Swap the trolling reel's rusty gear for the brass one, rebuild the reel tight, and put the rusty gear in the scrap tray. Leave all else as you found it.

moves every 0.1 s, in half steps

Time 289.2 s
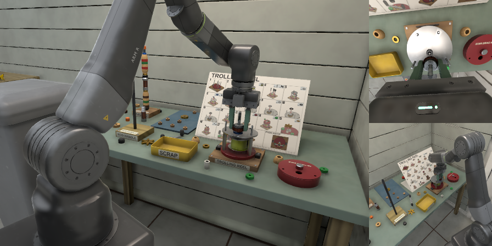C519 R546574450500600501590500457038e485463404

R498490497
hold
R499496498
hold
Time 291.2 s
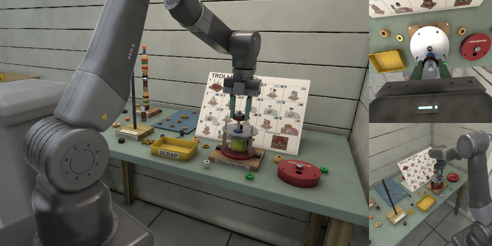C519 R546564450500600500590500457038e482460401

R499490498
R499490498
R499490498
R499490498
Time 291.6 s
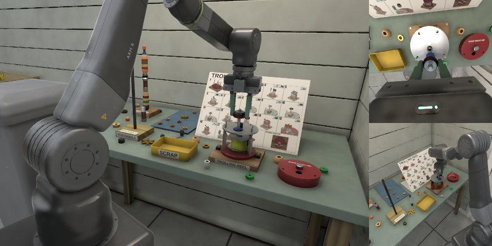C519 R546562450500600500590500457038e481460400

R500490500
R500490500
R499488498
R499488498
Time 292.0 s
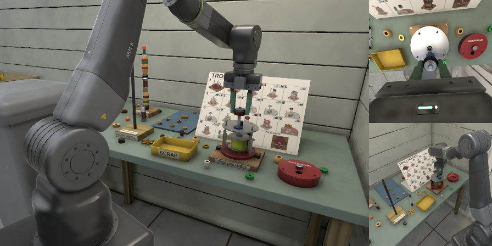C519 R546560450500600500590500457038e481459399

R499488498
R499490498
R499492498
R500494500
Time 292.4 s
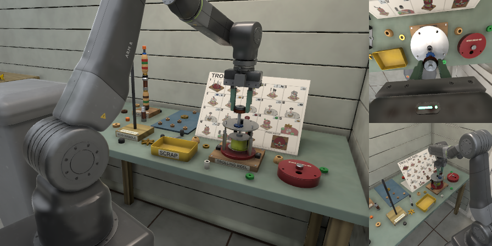C519 R546558450500600500590500457038e480459399

hold
hold
hold
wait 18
R496502501
